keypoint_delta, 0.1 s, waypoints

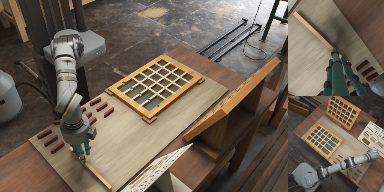R -235 894 593, 0 100 1, -70 0 -72, 30. Base. Camera 963, 0 69 72, 100 -1 0

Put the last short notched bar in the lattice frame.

R495506493503499498503500498 B500500500
